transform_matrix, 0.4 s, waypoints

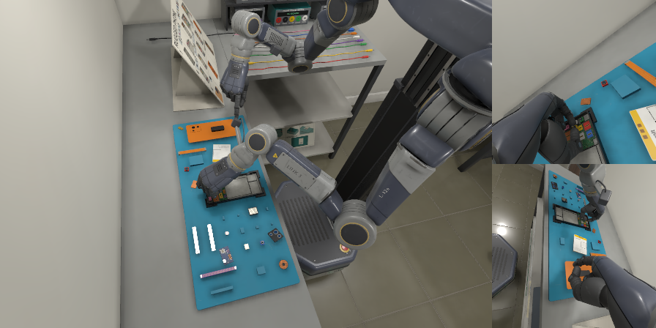R 374 -230 894, -11 -15 -98, 56 81 -19, 0, tips 33 78 94, 29 110 121, 5 40 64, -10 37 59, -22 38 55. L 516 50 823, 6 0 -100, -99 -10 -6, 0, tips 18 -35 106, 19 -56 108, 7 -44 68, -10 -41 61, -21 -40 55. Base. Camera 553 447 1518, -18 -55 -82, -97 24 5
right matrix: -0.824 0.556 -0.108 0.374 0.566 0.810 -0.154 -0.230 0.002 -0.188 -0.982 0.894; gripper: 0.000; thumb: 0.033 0.078 0.094; index: 0.029 0.110 0.121; middle: 0.005 0.040 0.064; ring: -0.010 0.037 0.059; little: -0.022 0.038 0.055
left matrix: 0.105 -0.993 0.059 0.516 -0.994 -0.105 0.002 0.050 0.004 -0.059 -0.998 0.823; gripper: 0.000; thumb: 0.018 -0.035 0.106; index: 0.019 -0.056 0.108; middle: 0.007 -0.044 0.068; ring: -0.010 -0.041 0.061; little: -0.021 -0.040 0.055
base: 0.000 0.000 0.000

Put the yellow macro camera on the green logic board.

right thumb: 0.033 0.078 0.095; index: 0.029 0.109 0.121; little: -0.022 0.037 0.055
left matrix: 0.104 -0.992 0.067 0.518 -0.995 -0.104 0.001 0.047 0.006 -0.067 -0.998 0.822; thumb: 0.018 -0.038 0.105; index: 0.019 -0.054 0.107
